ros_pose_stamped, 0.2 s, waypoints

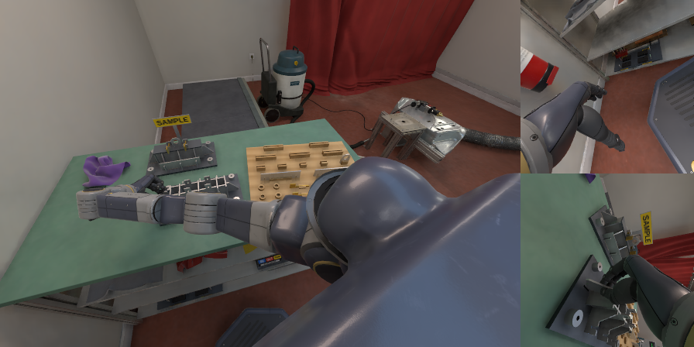R 640 -88 929, -19 -50 -84, 89 -46 7, 0, tips 14 40 124, 23 53 125, 5 53 126, -10 43 55, -22 42 51. L 92 272 522, 0 0 -100, -100 0 0, 96, tips 15 12 123, 21 -106 124, 4 -106 125, -13 -107 122, -28 -104 102. Base. Head -45 48. Camera 89 -54 1512, 47 -47 -74, -70 -71 0
right_pose: {position: {x: 0.6405, y: -0.0882, z: 0.9293}, orientation: {x: 0.825, y: 0.491, z: -0.220, w: 0.173}}
right_gripper: {position: 0.0000}
right_thumb: {thumb_x: 0.0139, thumb_y: 0.0398, thumb_z: 0.1245}
right_index: {index_x: 0.0228, index_y: 0.0534, index_z: 0.1251}
right_middle: {middle_x: 0.0052, middle_y: 0.0531, middle_z: 0.1256}
right_ring: {ring_x: -0.0101, ring_y: 0.0434, ring_z: 0.0555}
right_little: {little_x: -0.0221, little_y: 0.0420, little_z: 0.0510}
left_pose: {position: {x: 0.0916, y: 0.2715, z: 0.5224}, orientation: {x: 0.707, y: -0.707, z: 0.001, w: 0.001}}
left_gripper: {position: 0.0960}
left_thumb: {thumb_x: 0.0150, thumb_y: 0.0120, thumb_z: 0.1231}
left_index: {index_x: 0.0211, index_y: -0.1057, index_z: 0.1242}
left_middle: {middle_x: 0.0040, middle_y: -0.1062, middle_z: 0.1253}
left_ring: {ring_x: -0.0125, ring_y: -0.1069, ring_z: 0.1216}
left_little: {little_x: -0.0282, little_y: -0.1044, little_z: 0.1022}
base: {forward: 0.0000, left: 0.0000, turn_left: 0.000}
head: {pan: -0.781, tilt: 0.836}

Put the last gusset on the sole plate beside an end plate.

right_pose: {position: {x: 0.6403, y: -0.0901, z: 0.9291}, orientation: {x: 0.824, y: 0.493, z: -0.220, w: 0.174}}
right_thumb: {thumb_x: 0.0144, thumb_y: 0.0610, thumb_z: 0.1155}
right_index: {index_x: 0.0208, index_y: 0.0429, index_z: 0.1212}
right_middle: {middle_x: 0.0048, middle_y: 0.0417, middle_z: 0.1198}
right_ring: {ring_x: -0.0102, ring_y: 0.0437, ring_z: 0.0552}
right_little: {little_x: -0.0217, little_y: 0.0420, little_z: 0.0511}
left_pose: {position: {x: 0.0916, y: 0.2714, z: 0.5224}, orientation: {x: 0.707, y: -0.707, z: 0.000, w: 0.001}}
